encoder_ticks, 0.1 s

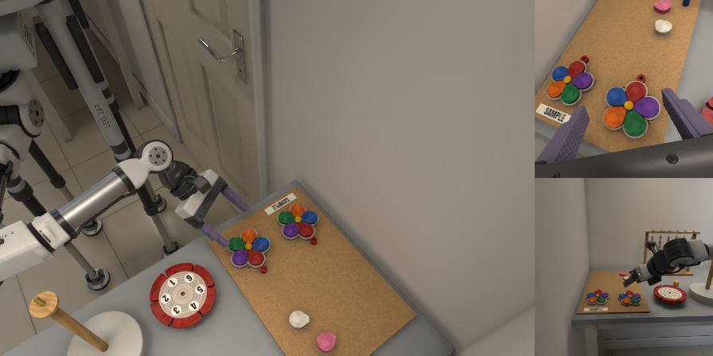R joints 19 88 -90 132 -136 77 75, 601 371 105, 54 50 -68, 69 -73 1, 85. Torso joints 568. Base. Camera 1039 288 867, -55 21 -81, 38 92 -2
2266,3053,1025,3555,496,2918,2901,85,568,0,0,2048

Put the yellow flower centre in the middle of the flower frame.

2280,3069,1060,3586,539,2942,2903,85,568,0,0,2048
